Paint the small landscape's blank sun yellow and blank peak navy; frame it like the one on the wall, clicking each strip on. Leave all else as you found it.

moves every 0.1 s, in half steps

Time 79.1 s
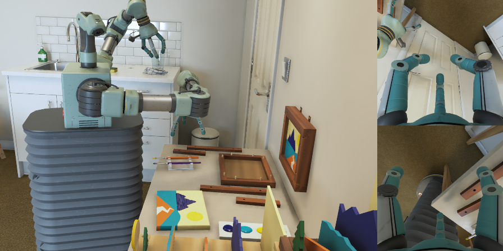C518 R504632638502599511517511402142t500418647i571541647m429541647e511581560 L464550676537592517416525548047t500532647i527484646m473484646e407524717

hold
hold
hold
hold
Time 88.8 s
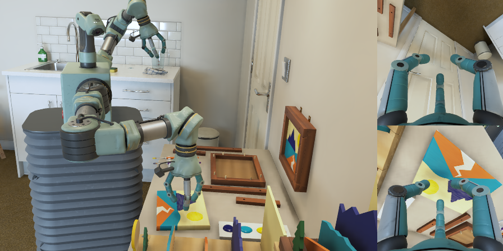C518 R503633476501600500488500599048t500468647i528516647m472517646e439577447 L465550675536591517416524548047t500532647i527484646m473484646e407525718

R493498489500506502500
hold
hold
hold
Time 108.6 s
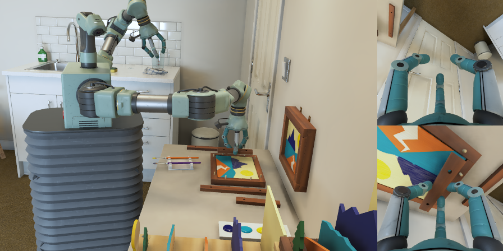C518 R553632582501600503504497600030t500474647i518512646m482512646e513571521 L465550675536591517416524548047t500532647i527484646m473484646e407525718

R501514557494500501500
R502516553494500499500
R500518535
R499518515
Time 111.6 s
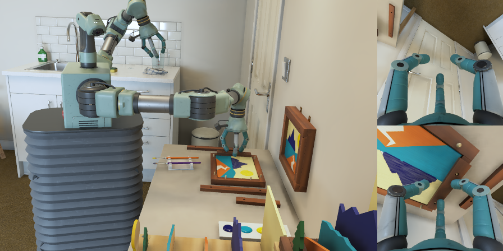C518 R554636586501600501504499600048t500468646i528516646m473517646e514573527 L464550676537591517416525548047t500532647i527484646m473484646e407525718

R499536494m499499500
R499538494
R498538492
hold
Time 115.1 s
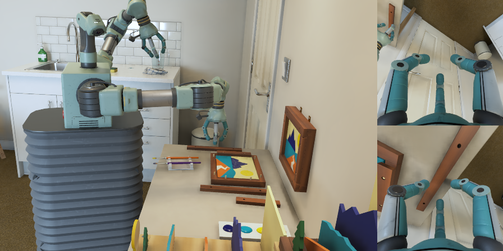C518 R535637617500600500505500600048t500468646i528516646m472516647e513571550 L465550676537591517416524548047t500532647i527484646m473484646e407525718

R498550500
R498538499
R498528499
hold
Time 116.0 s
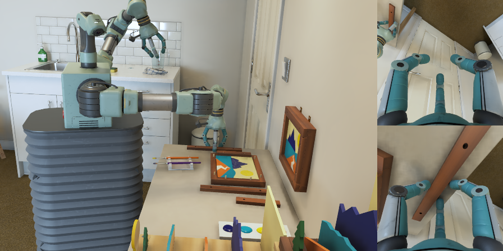C518 R535645618500600500505500600042t500471646i525515646m475514646e514577551 L465550676536591517416524548047t500532647i527484646m473484646e407525718

Rt500504500i497498500m504498500
Rt500504500i497498500m504498500
R498500499t500504500i497498500m504498500
Rt500499500i496498500m504498500
Ri501500500m504497500
Rm504497500
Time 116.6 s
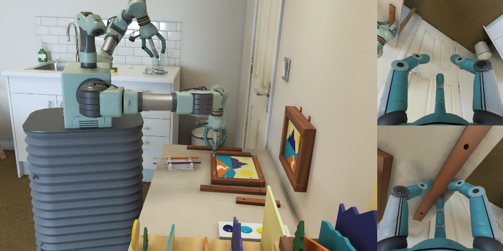C518 R535645618500600500505500600036t500472647i522513646m479512647e513577551 L465550676537591517416524548047t500532647i527484646m473484646e407525718

Rm504497500
R497500497t500504499i496498499m503498499
Rt500507498i491495497m505497497
R497498497
R498482499i495496499m504496498
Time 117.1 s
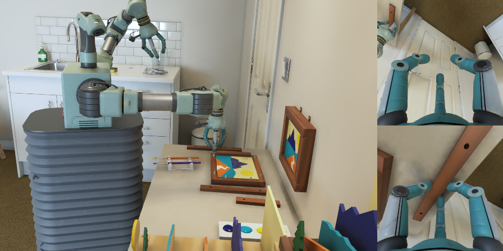C518 R535645617500600500505500600030t500473646i518512645m483512645e514577551 L465550676536591517416524548047t500532647i527484646m473484646e407525718

R498460499i498497500
R499428494501504498500t500506498m502495499
R496410484505510495500i499496499
R491422471507520488500
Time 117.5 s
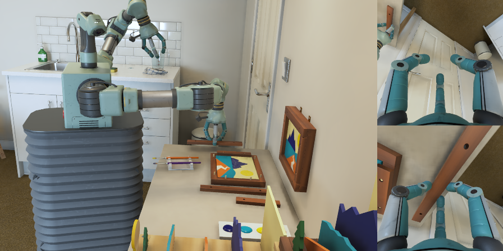C518 R535635617501600501507499600030t500473646i518512646m483511646e514570549 L465550676536592517416524548047t500532647i527484646m473484646e407525718

R487452460510530483500
R485478452514536480500
R486488448516540480500
R485490446517540484500
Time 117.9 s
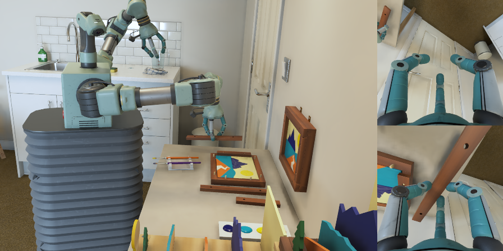C518 R534629610513599507526490596030t500473646i518511646m483511646e514564536 L465550676536591517416524548047t500532647i527484646m473484646e407525718

R483492446517540486500i499496499m501495499
R483492446518540488500
R483494446518542488500
R485494444519544492500
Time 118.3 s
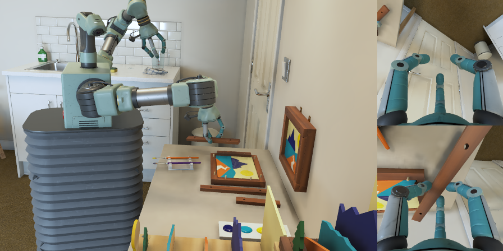C518 R532628602523597512544478587030t500473646i518511646m482511646e512562523 L465550676536591517416524548047t500532647i527484646m473484646e407525718

R485494444517544494500i500495499
R485496442516544498500
R485498442515544503500
R486500442513544505500t500506498i496498498m504497498
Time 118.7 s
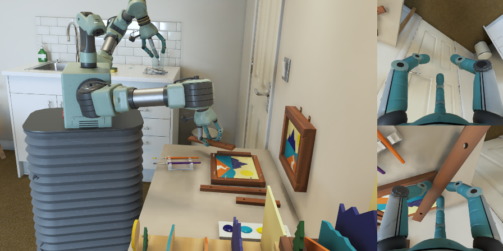C518 R529628591530594516567468567030t500473646i518511646m483511646e510561512 L465550676536591517416524548047t500532647i527484646m473484646e407525718

R486500442511546510500
R485502444509544512500
R485502446506544517500
R485504446504544518500i498496499
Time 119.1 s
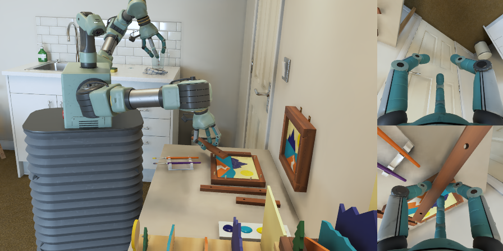C518 R527628581527595513584469544029t500473646i517511645m484511645e507560504 L465550675536591517416524548047t500532647i527484646m473484646e407525718

R488504447501544520500
R488506447499542521500
R488506449497540523500
R489506451495540524500
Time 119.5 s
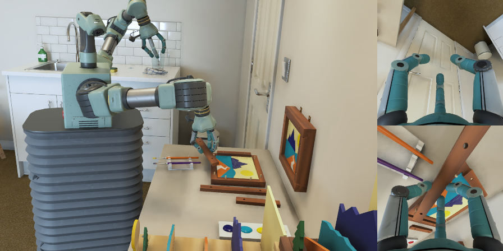C518 R525630572518598507596481520029t500473646i517511645m484511645e504558499 L465550675536591517416524548047t500532647i527484646m473484646e407525718

R489506453493540522500
R491506459492534520500i497497498
R492504467493528516500e496500493
R495502479494516510500e499502496
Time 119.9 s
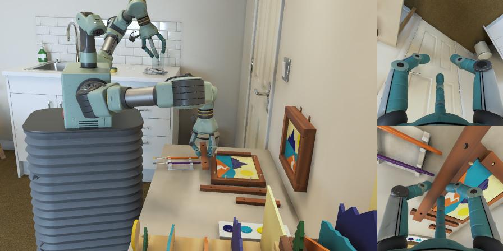C518 R523631565507600501600493501029t500473646i517511645m484511645e503556497 L465550675536591517416524548047t500532647i527484646m473484646e407525718

R498500490497508505500e502506501
hold
hold
hold
hold
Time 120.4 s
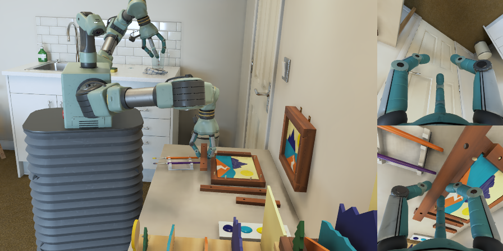C518 R523632563504600499600496496028t500473646i516511645m484511645e503557497 L465550675536591517416524548047t500532647i527484646m473484646e407525718

hold
hold
R496496499
hold
hold
R498498500
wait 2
R520502497500500502500
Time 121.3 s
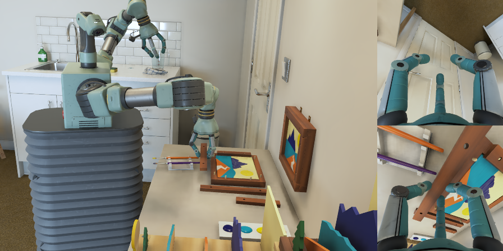C518 R523632563504600499600496496028t500473646i516511645m484511645e503557497 L465550675536591517416524548047t500532647i527484646m473484646e407525718

R542508494501500504500
R558514493499500506500
R556518493499500506500
R538520497
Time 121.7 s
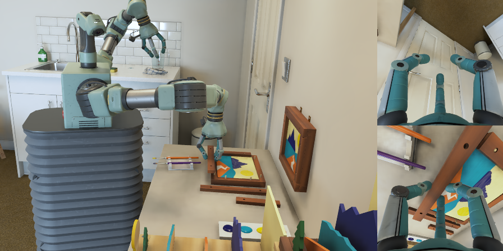C518 R531634562501600499600499496028t500473646i516511645m484511645e505560499 L465550675536591517416524548047t500532647i527484646m473484646e407525718

R518520498500500502500
R502520500
R498516499
R498512499
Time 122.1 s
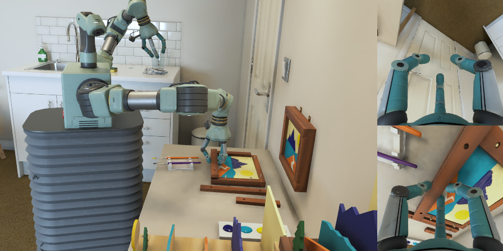C518 R534638562500600499600500496028t500473646i516511645m484511645e506562500 L465550675536591517416524548047t500532647i527484646m473484646e407525718

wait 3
Rt500504499i499498499m502497499
Rt500501500i500499500m501499500
Rt500499500i501500500m499500500
Rt500498500i502501500m498501500
Rt500497500i503502500m497502500
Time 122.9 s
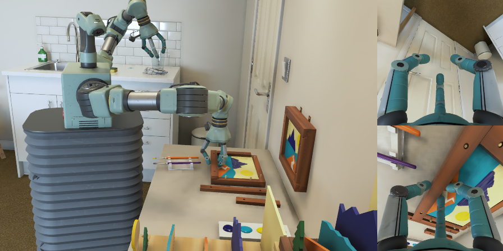C518 R534639562500600499600500496032t500471647i517512645m483512645e506563500 L465550675536591517416524548047t500532647i527484646m473484646e407525718

Rt500496500i504502500m496502500
Rt500496500i507503501m492504501
Rt500499500i507503501m492503501
Ri506502501
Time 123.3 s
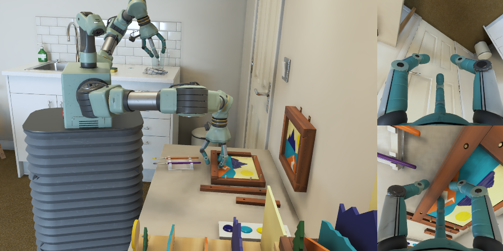C518 R534639562500600499600500496044t500467647i524515646m475516646e506563500 L465550675536591517416524548047t500532647i527484646m473484646e407525718

Ri504501501m496501500
R498494500
R498480500
R494468499
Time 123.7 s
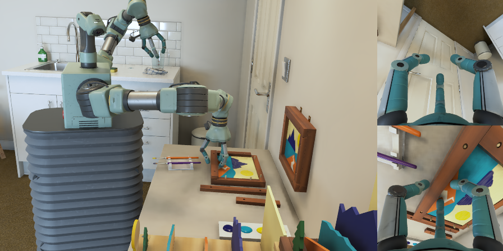C518 R534637562500600499600500496047t500468647i527516646m473516646e506562500 L465550675536591517416524548047t500532647i527484646m473484646e407525718

R480470501
R466484502
R464502504
R472514502
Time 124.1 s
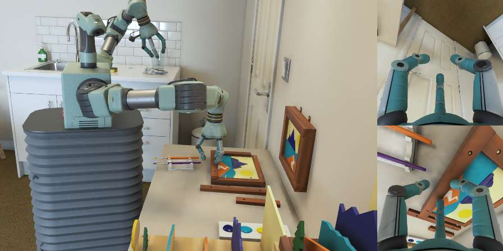C518 R529635563500600499600500496047t500468647i527516646m473516646e505560499 L465550675536591517416524548047t500532647i527484646m473484646e407525718

R484520502
R494524499
R496530499i501500501m500499501
R495536497i502499501
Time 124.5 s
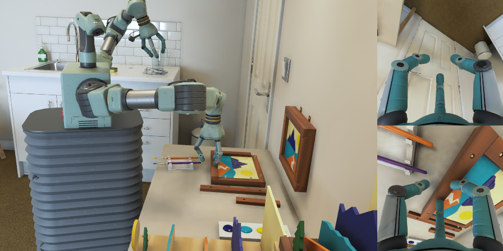C518 R528636563502600500600498496047t500468647i526516645m471516645e505561499 L464550675537591517416525548047t500532647i527484646m473484646e407525718

R493536497
Ri503500502
Ri503501503
Ri504501503m502501503
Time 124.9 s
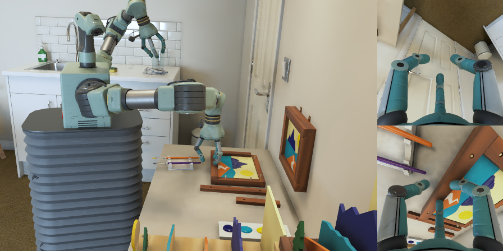C518 R529637564503600499600497496047t500468647i526515645m471515645e505561499 L464550676537591517416525548047t500532647i527484646m473484646e408525718

Ri505501504
R493532496i505502504
R493514496m503502503
R493492496i506502504m503502503
R496466491501496504500i506502504m502502503
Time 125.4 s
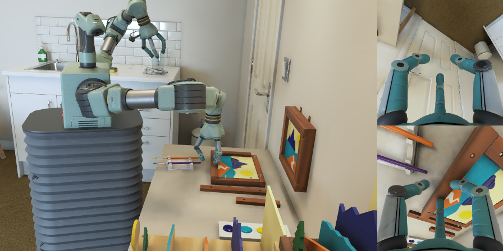C518 R528636563501600499600499496048t500468647i528516647m473517648e505560499 L465550676536592517416524548047t500532647i527484646m473484646e408525718

R501444487501490496500i506502503m501501502
R509444475501482485500i501500500m500499500
R512462464497474478500i497499498m499499498
R518482455496470472500
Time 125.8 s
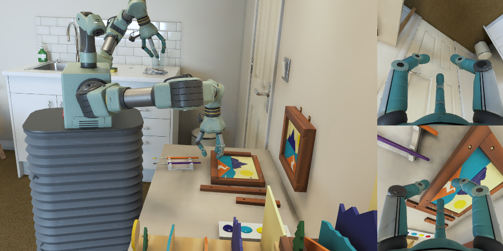C518 R530628559510600499599490507049t500468647i529516648m473516647e502556495 L464550675537591517416524548047t500532647i527484646m473484646e407525718

R524490451493466471500
R528494451491466471500i499500499
R527494449490466474500
R527494449490464476500
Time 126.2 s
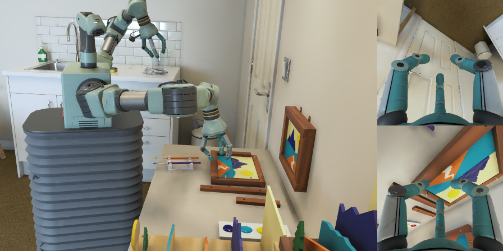C518 R536627550527596498592475528048t500468647i528516647m472516647e497559486 L465550675536591517416524548047t500532647i527484646m473484646e407525718

R527494447488464476500
R528496444487462478500
R530496442485462481500
R532498441485462487500
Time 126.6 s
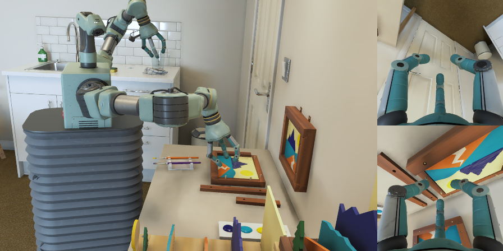C518 R541626540539592499579467551048t500468647i528516647m472516647e491564478 L465550675536591517416524548047t500532647i527484646m473484646e407525718

R534500441482460492500
R535502439481460496500
R535502439482460500500
R535504439483460506500
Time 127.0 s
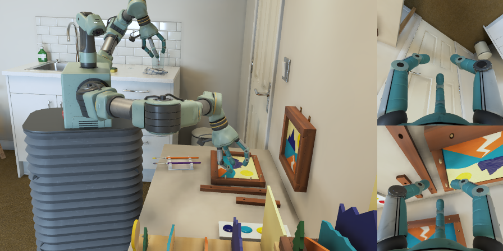C518 R548627530541591498564472572048t500468647i528516647m472516647e486567472 L465550675536591517416524548047t500532647i527484646m473484646e407525718

R534506441484460512500
R534506443487460515500
R532506445488462519500
R533508447489462523500
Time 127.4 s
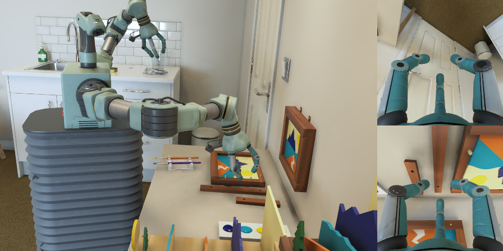C518 R554629519532595500547484587048t500468647i528516647m472516647e485569470 L465550675536591517416524548047t500532647i527484646m473484646e407525718

R531508450489464525500
R532508452492464527500
R530508452492466527500
R528510452494466528500
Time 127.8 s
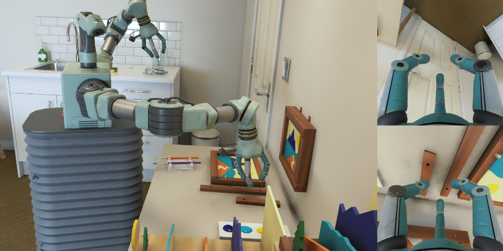C518 R560631511516599500529495596048t500468647i528516647m472516647e489569474 L465550675536591517416524548047t500532647i527484646m473484646e407525718

R526510455496466528500
R522508462499470523500
R518504471500476518500
R510502483
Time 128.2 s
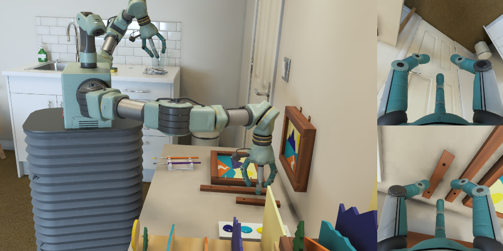C518 R563633504501600501513499599048t500468647i528516647m472516647e495571481 L465550675536591517416524548047t500532647i527484646m473484646e407525718

R503498493499494504500
R498498499
hold
hold
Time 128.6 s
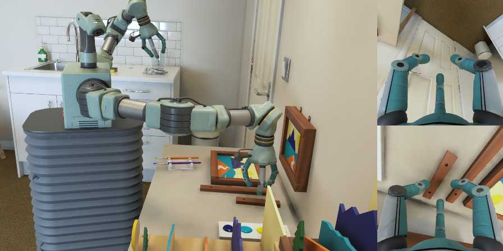C518 R564633504500600501511499599048t500468647i528516647m472516647e496571482 L465550675536591517416524548047t500532647i527484646m473484646e407525718

R498518500
R500540500498500500500
R500552500
R500548500
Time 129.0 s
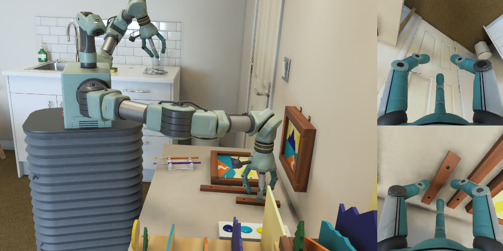C518 R564640504500600500511500599048t500468647i528516647m472516647e497573483 L465550675536591517416524548047t500532647i527484646m473484646e407525718

R498536500
R496526501
R496512501
hold
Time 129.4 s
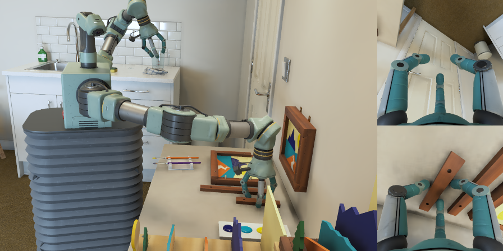C518 R564645504500600500511500599048t500468647i528516646m472516647e497576483 L465550675536591517416524548047t500532647i527484646m473484646e407525718

R498500500
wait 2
Rt500504500i497498500m503498500
Rt500505500i496498500m504498500
Rt500505500m504498500
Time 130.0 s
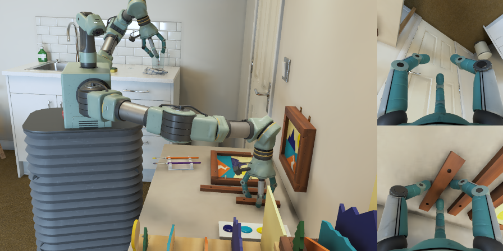C518 R564645504500600500511500599043t500471647i526515646m474515646e497576483 L465550675536591517416524548047t500532647i527484646m473484646e407525718

Rt500505500i496498500m504498500
Rt500505500i496498500m504498500
Rt500501500i496498500m504497500
Rt500499500i501500500m504497500
Rm504497500
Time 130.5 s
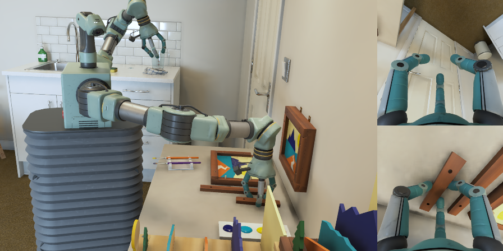C518 R564644504500600500511500599036t500473647i522513647m478513647e497576483 L465550675536591517416524548047t500532647i527484646m473484646e407525718

Rm505497500
Rt500503499i498498499m502498499
Rt500507498i493496498m505497498
Rt500508497i492495497m505496497
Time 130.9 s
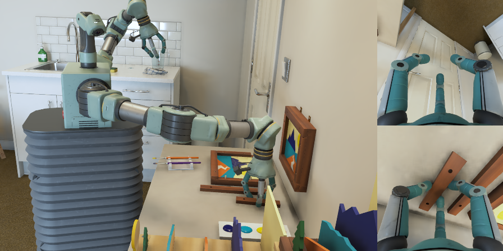C518 R564644504500600500511500599035t500473647i523513646m480512647e497576483 L465550675536591517416524548047t500532647i527484646m473484646e407525718

R496498501t500507498i494496498
R496482501i497497499m504495498
R497460503i498496499
R497428503500500498500
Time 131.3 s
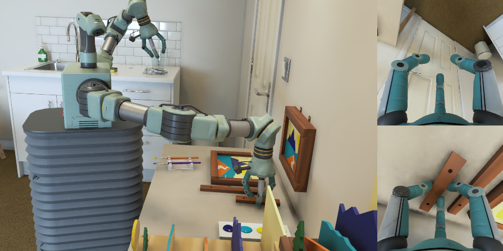C518 R564643504500600500511500599031t500474647i519512645m482512646e497575483 L465550675536591517416524548047t500532647i527484646m473484646e407525718

R492408510499500494500e492450494
R477422534498496484500i496497499m504496498e478456474
R461452560498494474500e464474459
R448486584502492481500
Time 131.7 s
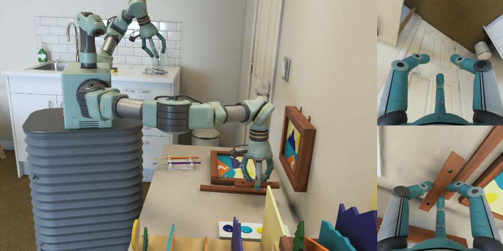C518 R561630508508600499510501600030t500474647i519512646m482512646e493568478 L465550675536591517416524548047t500532647i527484646m473484646e407525718

R443502597506492499500
R450508587508492517500
R464508568508492525500
R478506540505496519500
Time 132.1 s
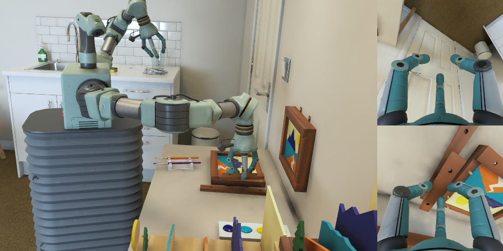C518 R553631523504600502505497600030t500474647i518512646m483512646e493568480 L465550675536591517416524548047t500532647i527484646m473484646e407525718

hold
R493498504501500504500i498496498m504495498
R498496499
hold
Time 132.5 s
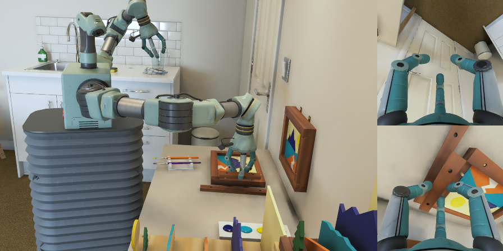C518 R551632526499600503505497600030t500474647i518512645m483512646e495568481 L465550675536591517416524548047t500532647i527484646m473484646e407525718

hold
hold
hold
R497502521498500499500
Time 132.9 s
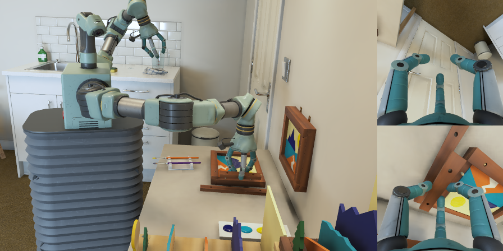C518 R551632526499600504504497600030t500474647i518512645m483512646e495568482 L465550675536591517416524548047t500532647i527484646m473484646e407525718

R498508544496500499500
R499514560493500497500
R500516555491500498500
R498518537
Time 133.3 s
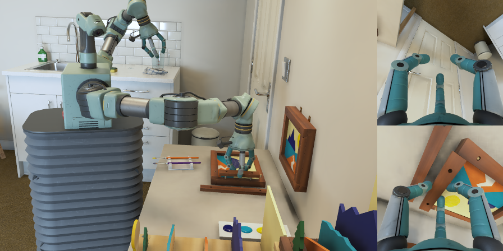C518 R552634533500600501504499600030t500474647i518512645m483512646e499568487 L465550675536591517416524548047t500532647i527484646m473484646e407525718

R498520517
R497520503
R498518500
R498510500
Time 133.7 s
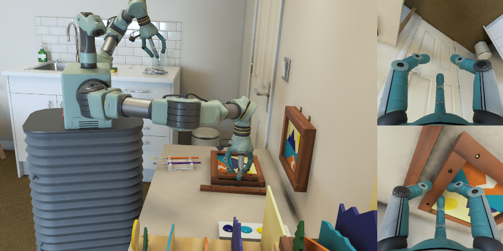C518 R552638536501600499504501600030t500474647i518512645m483512646e500570489 L465550675536591517416524548047t500532647i527484646m473484646e407525718

R498504500
hold
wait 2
Rt500503499i499498499m502498499
Rt500499500i500499500m501500500
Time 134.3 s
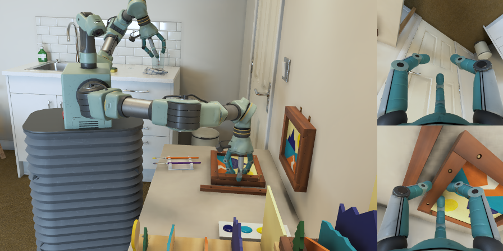C518 R552639536501600499504501600030t500474647i518512645m483512646e500570489 L465550675536591517416524548047t500532647i527484646m473484646e407525718

Rt500498500i501501500m499501500
Rt500497500i503501500m497501500
Rt500497500i504502500m496502500
Rt500495500i506503501m492503501
